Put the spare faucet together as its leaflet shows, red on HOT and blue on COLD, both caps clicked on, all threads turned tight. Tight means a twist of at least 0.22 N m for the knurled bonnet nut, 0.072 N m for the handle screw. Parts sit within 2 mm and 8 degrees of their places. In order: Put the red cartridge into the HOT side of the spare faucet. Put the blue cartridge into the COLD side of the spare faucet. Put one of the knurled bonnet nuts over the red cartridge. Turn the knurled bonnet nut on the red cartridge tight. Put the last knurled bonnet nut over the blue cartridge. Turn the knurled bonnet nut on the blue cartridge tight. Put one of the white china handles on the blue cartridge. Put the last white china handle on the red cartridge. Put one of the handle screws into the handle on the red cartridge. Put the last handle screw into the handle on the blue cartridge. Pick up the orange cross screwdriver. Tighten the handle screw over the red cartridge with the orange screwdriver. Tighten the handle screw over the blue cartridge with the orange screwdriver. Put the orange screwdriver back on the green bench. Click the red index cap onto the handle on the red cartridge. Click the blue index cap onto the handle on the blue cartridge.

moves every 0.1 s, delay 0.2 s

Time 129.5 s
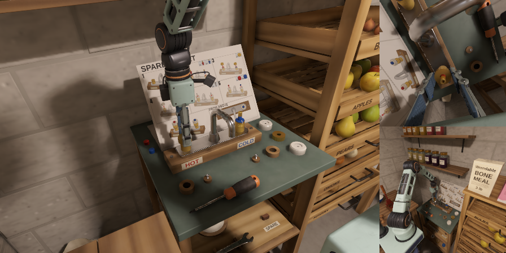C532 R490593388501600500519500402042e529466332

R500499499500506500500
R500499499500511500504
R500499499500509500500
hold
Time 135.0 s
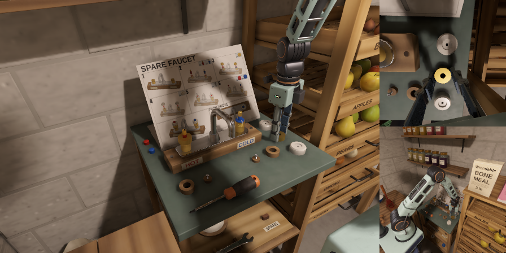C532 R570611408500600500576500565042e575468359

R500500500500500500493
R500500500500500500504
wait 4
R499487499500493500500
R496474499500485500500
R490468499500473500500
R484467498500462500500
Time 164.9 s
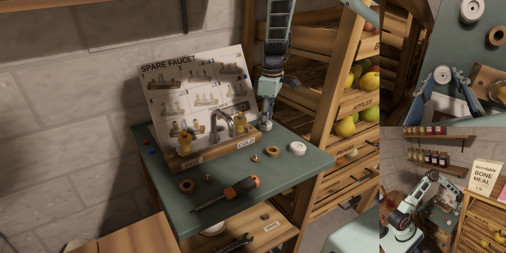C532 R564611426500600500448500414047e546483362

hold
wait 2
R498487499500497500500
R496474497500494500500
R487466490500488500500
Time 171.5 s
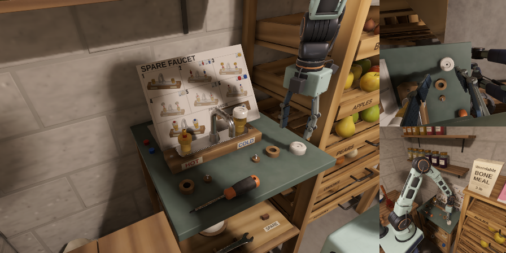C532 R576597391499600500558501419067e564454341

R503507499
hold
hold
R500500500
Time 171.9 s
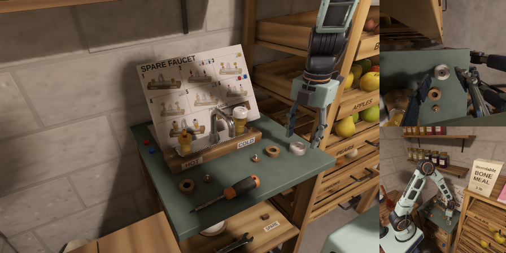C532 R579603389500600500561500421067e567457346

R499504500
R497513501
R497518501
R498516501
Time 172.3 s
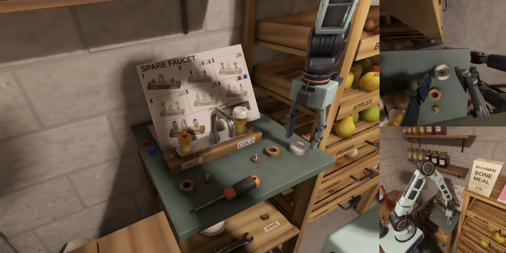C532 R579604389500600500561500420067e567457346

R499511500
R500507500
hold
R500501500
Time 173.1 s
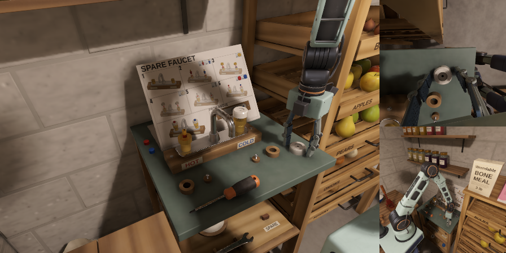C532 R578611390500600500561500421060e567462352

R500500500500500500490
R500500500500500500490
R500500500500500500490
hold
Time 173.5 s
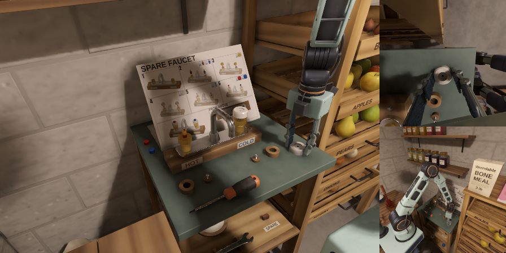C532 R578611390500600500561500421047e567462352

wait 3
R497486500
R493472500500499500500
R485462500500498500500
R476458501500497500500
R470458501499496500500
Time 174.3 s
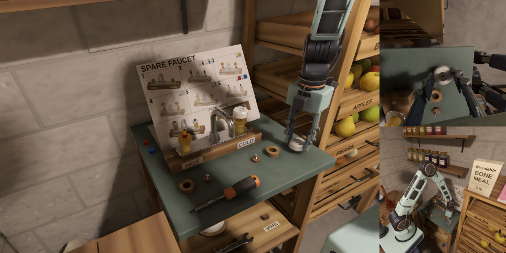C532 R577605390500600500562500421047e566458347

R467460501499496500500
R465463502500496500500
R463464501500496500500
R461466501500496500500
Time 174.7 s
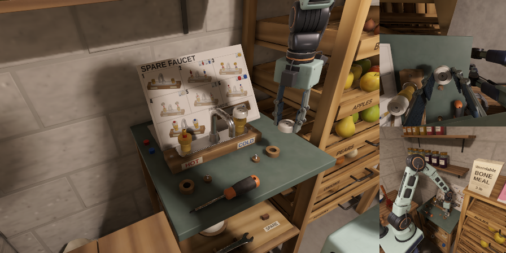C532 R565587390500600500566500425047e561450333

R460469502499495500500
R456470502499495501500
R455473502500495501500
R454477502500496500500
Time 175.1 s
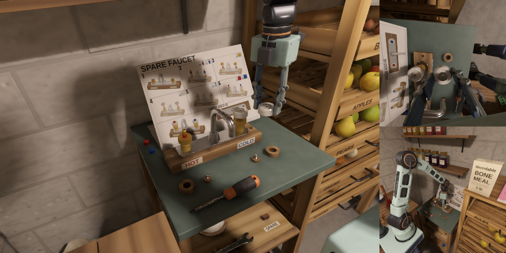C532 R548572390500600500571500429047e559446323

R452482502500496500500
R449489502500495501500
R450495502500495501500
R449503502500496501500
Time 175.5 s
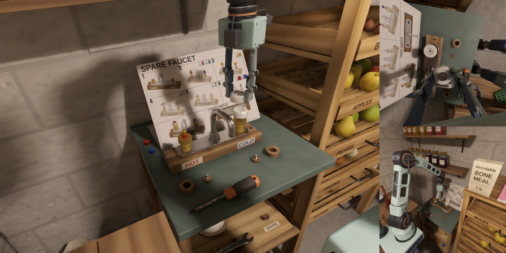C532 R527561391501600500575500434047e554446320

R450512502500497500500
R455521502500497500500
R464526501501497501500
R476525501
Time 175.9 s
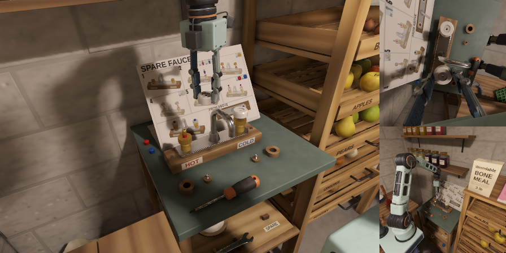C532 R505562391501600499579499439047e544452324

R487519501
R495511501
hold
hold
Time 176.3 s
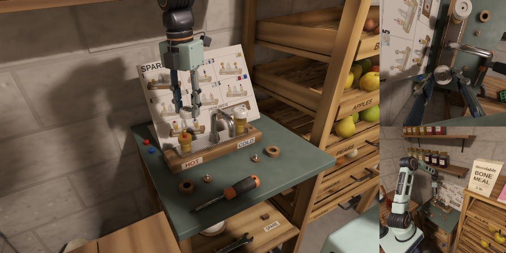C532 R493573392500600500581500441047e536458328

hold
R496505493
R492511487
R492514489
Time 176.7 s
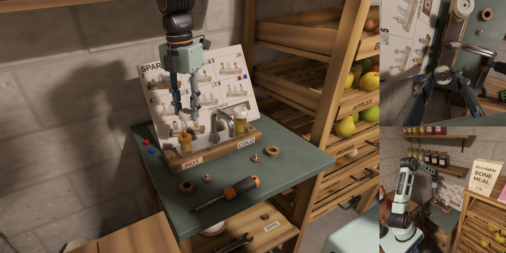C532 R493574392500600500581500441047e535459328

R496513495
R499509499
R500505500
hold
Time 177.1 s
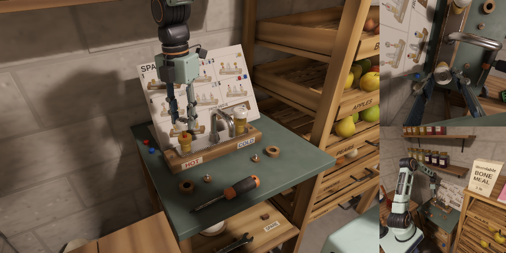C532 R490579388500600500581500441047e533460328

hold
hold
R500501500
R500503500
R500505500
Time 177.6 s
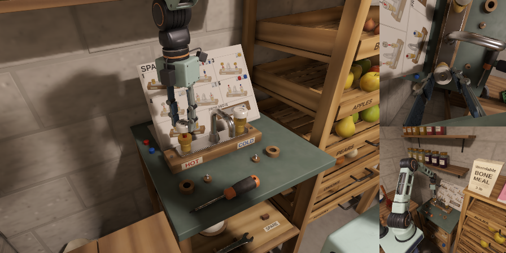C532 R490580388500600500581500441047e533460328

R500505501
R500505500
R500504500
R500504500
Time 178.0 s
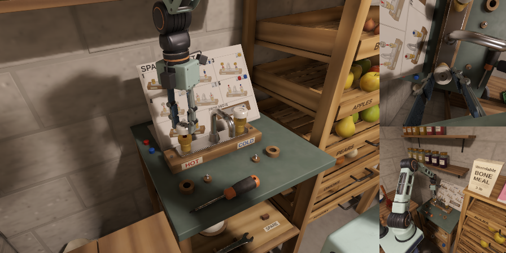C532 R490583388500600500581500441047e532461329

R500505500
R500505500
R500505500
R500505500
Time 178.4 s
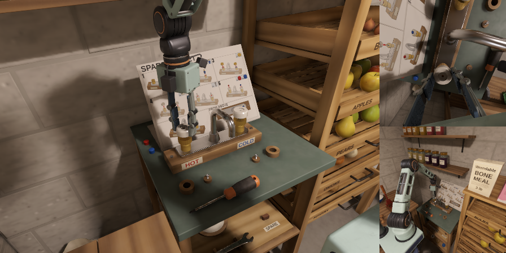C532 R490585388500600500581500441047e531462329

R500500500
hold
hold
hold
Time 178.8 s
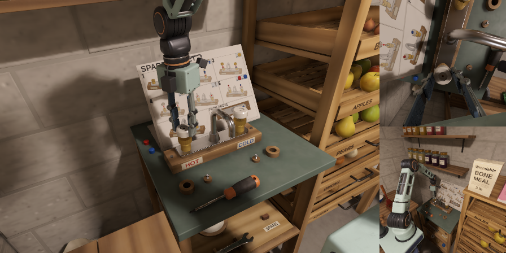C532 R490585388500600500581500441047e531462330

hold
hold
R500500500500500500515
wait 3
R500497500
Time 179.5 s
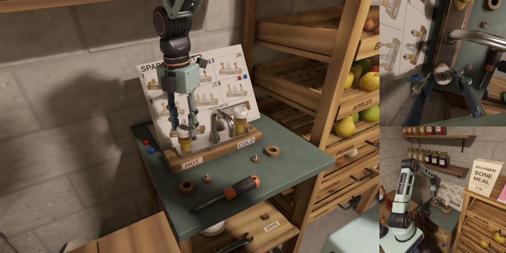C532 R490585388500600500581500441057e531462329

R500486500
R502476497500497500500
R507477488500490500500
R513486477500481500500
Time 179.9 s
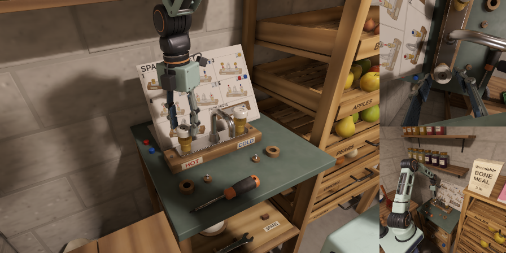C532 R490582388500600500581500441062e532461329

R520500467499471499500
R523514463499465499461
R520529466500462500500
R516540471500461500500
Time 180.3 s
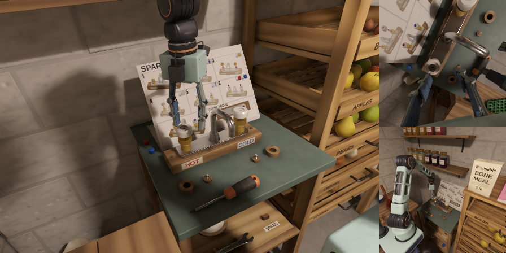C532 R496576378500600500594500466062e540453323

R511545480500465499500
R508544486499471499500
R504534492499482500500
R503522496500492501500
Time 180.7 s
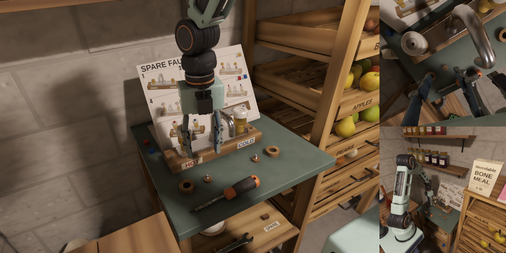C532 R504592366500600500598500522062e542454325

R501510499
hold
hold
R500506500
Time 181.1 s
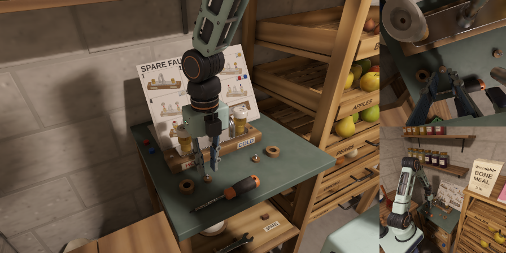C532 R505603364500600499592500538023e539458331

R500512501
R499512501
R500509500
R500505500
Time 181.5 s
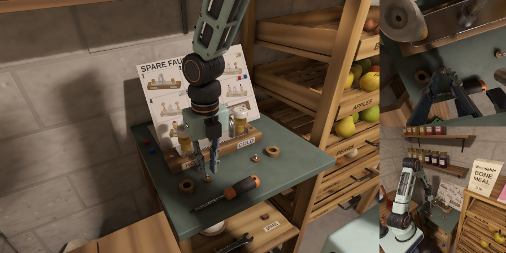C532 R505605364500600499593500538023e537460332

R500504500
hold
hold
R500499500500500500477
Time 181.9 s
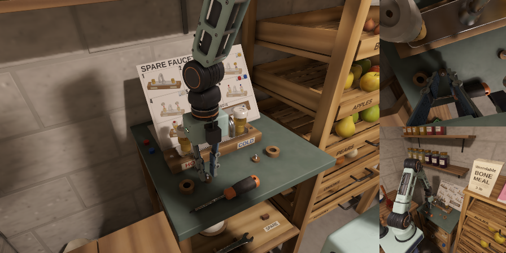C532 R505608364500600499593500538023e536461334

hold
hold
hold
hold
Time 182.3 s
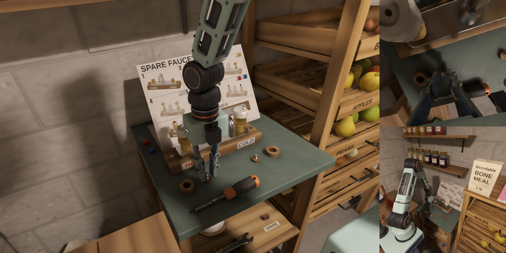C532 R505608364500600499593500538017e536461334

hold
hold
hold
R500488500
